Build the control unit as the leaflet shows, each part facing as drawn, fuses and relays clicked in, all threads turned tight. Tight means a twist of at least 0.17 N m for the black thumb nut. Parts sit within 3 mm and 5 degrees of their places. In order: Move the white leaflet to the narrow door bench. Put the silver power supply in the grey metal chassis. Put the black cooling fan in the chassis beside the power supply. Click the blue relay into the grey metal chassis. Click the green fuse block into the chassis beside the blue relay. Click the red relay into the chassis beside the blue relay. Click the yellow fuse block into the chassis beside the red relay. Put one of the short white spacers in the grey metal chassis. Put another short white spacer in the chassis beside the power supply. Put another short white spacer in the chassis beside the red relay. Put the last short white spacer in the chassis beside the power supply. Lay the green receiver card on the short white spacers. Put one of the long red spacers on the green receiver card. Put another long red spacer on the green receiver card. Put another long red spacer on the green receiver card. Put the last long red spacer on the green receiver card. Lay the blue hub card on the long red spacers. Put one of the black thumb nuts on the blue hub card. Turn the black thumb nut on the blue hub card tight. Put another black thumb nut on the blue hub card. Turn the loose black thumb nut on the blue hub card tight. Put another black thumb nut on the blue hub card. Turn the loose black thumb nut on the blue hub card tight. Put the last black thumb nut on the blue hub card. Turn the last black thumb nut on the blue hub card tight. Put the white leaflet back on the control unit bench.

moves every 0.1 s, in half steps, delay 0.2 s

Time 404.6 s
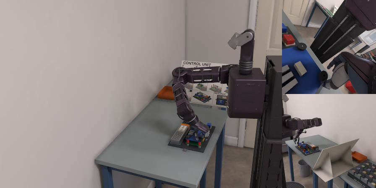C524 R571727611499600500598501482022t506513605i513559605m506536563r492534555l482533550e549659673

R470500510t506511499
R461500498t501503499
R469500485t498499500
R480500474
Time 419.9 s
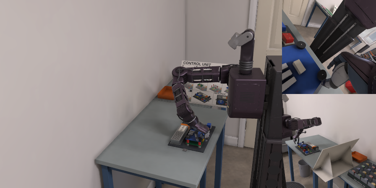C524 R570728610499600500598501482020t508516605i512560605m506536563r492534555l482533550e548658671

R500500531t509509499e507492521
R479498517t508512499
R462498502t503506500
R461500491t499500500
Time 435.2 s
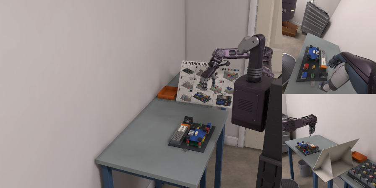C524 R593679680505599490413500450046t512509605i517565605m503569605r490569602l477570592e675640690

R525482604484580498500t500503500
R526482601484580500500t501508498i500496499m500496499
R524482600484582504500t500501500i500499500m500499500
R525482598484582506500t500499500
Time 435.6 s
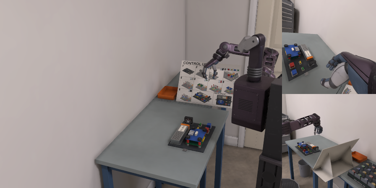C524 R598673701499597476400500503032t512516605i517561605m503561605r490562602l477564592e681643688

R525482598485580508500
R525482598487580511500
R525482598489582511500
R527482599490582514500
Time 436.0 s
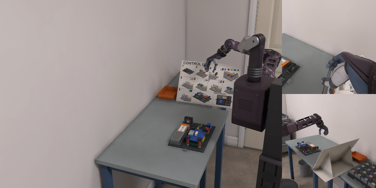C524 R602670721480593470417500555029t513518604i517560605m503560605r490561602l477563592e684646686

R526482601494582515500
R528480603496582515500
R527480607498580516500
R526482609500576516500e472474511
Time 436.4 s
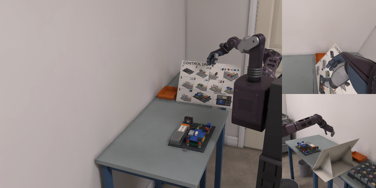C524 R607666741457588480458500591030t513518604i517560605m503560605r490561602l477563592e685646686

R524488608502572515500
R522500595505560512500
R517514575504546509500
R508524546505530505500
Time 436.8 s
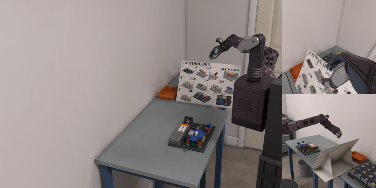C524 R612662763443582505509501600030t513518604i517560605m503560605r490561602l477563592e679642688

R502524521503518503500
R498516506
R498506499
hold
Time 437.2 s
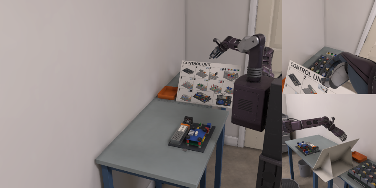C524 R615666775442579520533500595030t513518604i517560605m503560605r490561602l477563592e674641690

hold
hold
R501506498
R502516499
R502530499
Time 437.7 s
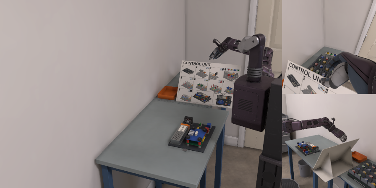C524 R614667775442579521533500594030t513518604i517560605m503560605r490561602l477563592e674641691

R502538499
R501544496500498500500
R498544491
R497536489500498500500
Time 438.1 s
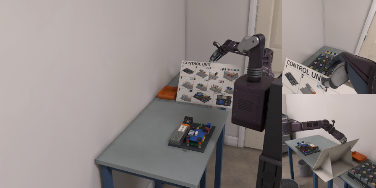C524 R615672776442579521533500594030t513518604i517560605m503560605r490561602l477563592e675643691

R496524491500498500500
hold
R497502495
hold
